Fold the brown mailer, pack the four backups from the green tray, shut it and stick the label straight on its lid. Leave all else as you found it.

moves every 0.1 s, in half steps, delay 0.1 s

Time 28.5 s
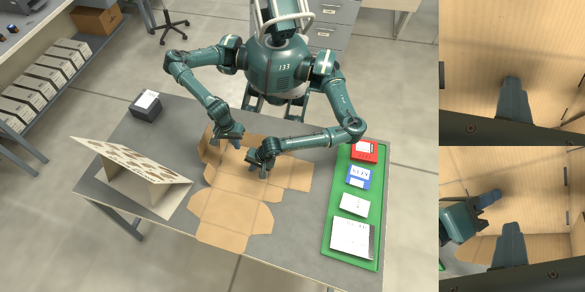C556 R499740405529595490409530529000e439679470 L511763394466593510411464529000e603713404

R494594499e493536489
R493578500
R494558499
R497532498
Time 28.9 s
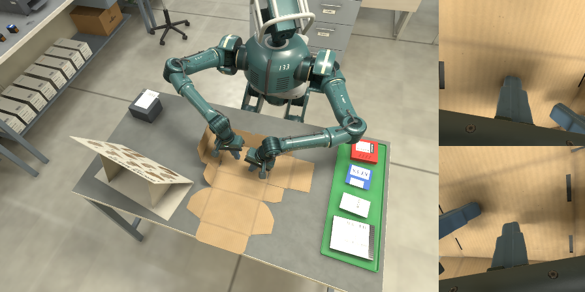C556 R498759405529595490409531529000e437687468 L511763394466593510411464529000e603713404

R498512499
hold
hold
R499512497 L502518501
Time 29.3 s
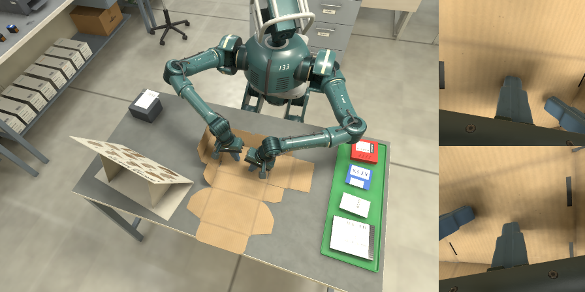C556 R498762405529595490409531529000e437689467 L511763394466593510411464529000e603713404

R499520497 L502506501
R498522499e498506499 L500482500e494482499
R500518500 L499456502
R500522500 L507430504499498497500
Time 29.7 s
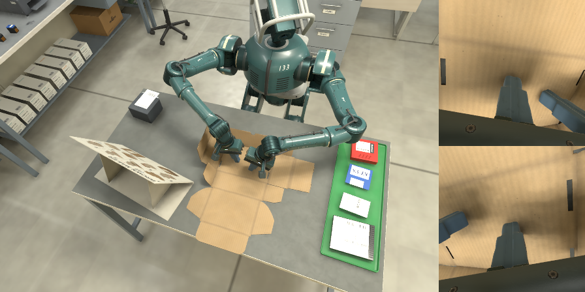C556 R498764405529595490410531529000e437690467 L511760394467594510411465529000e602711404

R500528500 L523418512496498495500
R500528500 L553426528492498490500
L580444541489498487500
L591454546488498486500e566458521
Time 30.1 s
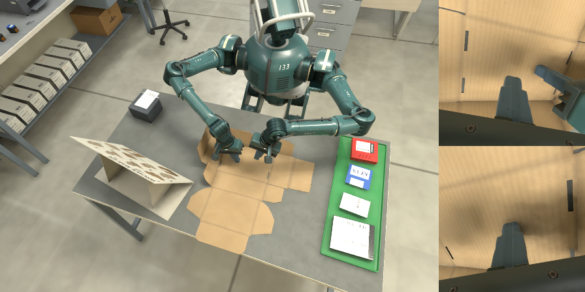C556 R498764405530595489410531529000e437690467 L520743399472596505409472529000e607702405

L592458549488498486500e566460526
L591470558489498487500e567472529
L589484565493498489500e570484531
L581506575497500493500
